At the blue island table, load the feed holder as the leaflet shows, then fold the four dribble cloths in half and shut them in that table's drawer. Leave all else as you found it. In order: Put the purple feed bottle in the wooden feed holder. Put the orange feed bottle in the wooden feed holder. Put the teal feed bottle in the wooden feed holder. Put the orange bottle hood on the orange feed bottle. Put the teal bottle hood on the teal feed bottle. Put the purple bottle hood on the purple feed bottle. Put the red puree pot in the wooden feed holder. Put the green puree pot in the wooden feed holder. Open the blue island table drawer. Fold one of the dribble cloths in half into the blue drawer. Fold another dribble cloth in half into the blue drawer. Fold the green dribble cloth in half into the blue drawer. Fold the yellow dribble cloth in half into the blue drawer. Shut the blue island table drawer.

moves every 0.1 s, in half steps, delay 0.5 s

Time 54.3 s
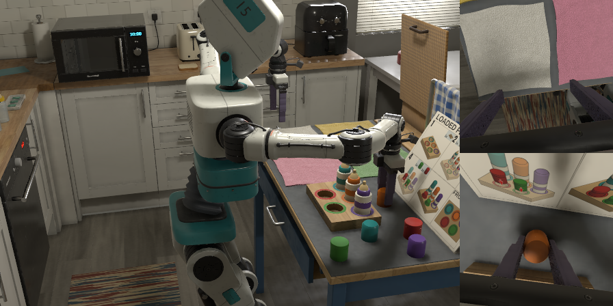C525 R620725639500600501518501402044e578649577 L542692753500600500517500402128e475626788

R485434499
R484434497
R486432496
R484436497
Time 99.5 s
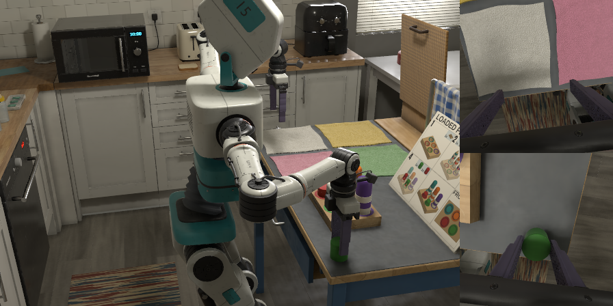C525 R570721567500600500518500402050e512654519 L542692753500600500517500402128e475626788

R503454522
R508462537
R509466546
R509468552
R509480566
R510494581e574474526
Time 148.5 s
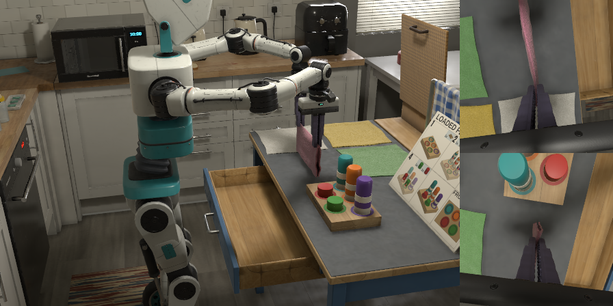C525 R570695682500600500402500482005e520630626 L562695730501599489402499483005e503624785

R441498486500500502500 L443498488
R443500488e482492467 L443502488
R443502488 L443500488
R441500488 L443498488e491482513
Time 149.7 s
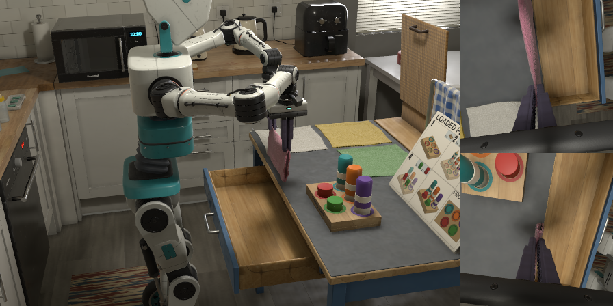C525 R542695674501600500402501482005e511629607 L533695722502599489402500482005e499618796

R499538452 L501538454
R507544452 L509544453496500500500
R507544452 L507544452
R507544452 L507544452496500498500
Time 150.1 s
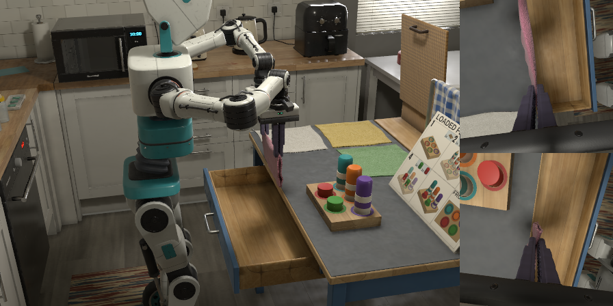C525 R534696666501600500402501482005e504630598 L526696713501599490402500483005e500617791

R508544450 L507544452494500498500
R508544450 L507544452
R507544452 L507544452496498500500
R508544450 L508544450496500500500
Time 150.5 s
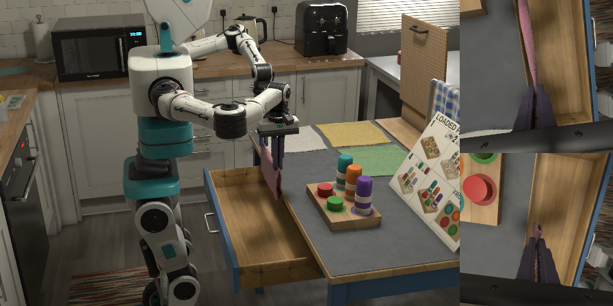C525 R534704655500600500402500482005e497634591 L526704703501599488402499483005e503620783

R507544452 L507544454496500498500e501524458
R507548464 L506548466
R504554476 L504554476
R503558482e502504500 L505558482498500500500
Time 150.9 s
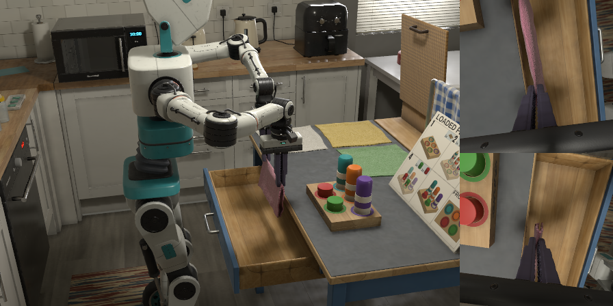C525 R536714645500600500402500482005e490638586 L527714692502599485402499483005e505628773

R503554482 L503552484
R503530490 L503532490
hold
R500500500
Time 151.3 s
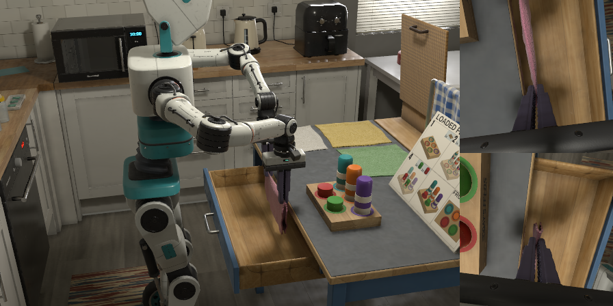C525 R537723636500600500402500482005e486640584 L528723684502599483402499482005e506635764

hold
hold
hold
hold
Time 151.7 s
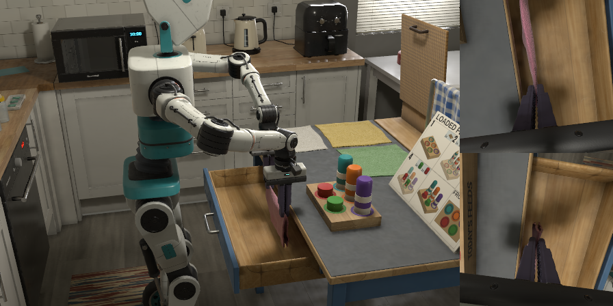C525 R538734633500600500402500482005e486642584 L529734680502598483402499482005e505642759

R498506500 L496508500
R494514498 L494516500
R492518497 L492518497
R492518499 L492518497
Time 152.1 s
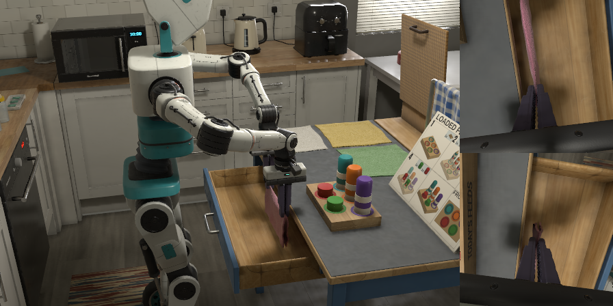C525 R538734633500600500402500482005e486642584 L529734681503598483402499482005e505642760

R488516499 L488516499
R482516497 L482514499
R480514497 L480514497
R480514497 L478516494
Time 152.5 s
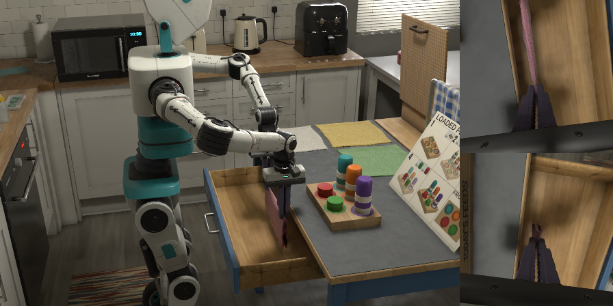C525 R537736633500600500402500482005e486642584 L528736680502598483402499482005e505643759

R476518494 L474520494e499500492
R470522494 L470522496e498504494
R468524494 L470520496e498516500
R470522496 L470522496e498524502
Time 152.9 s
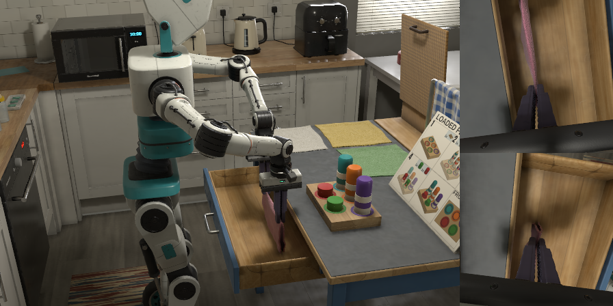C525 R534740632500600500402500482005e485643583 L525740680503598483402500482005e505645759

R474520494 L476522496e498522500
R478518496 L478520496e496520498
R482518497 L480518497e496518498
R480520497 L482518497e496520498
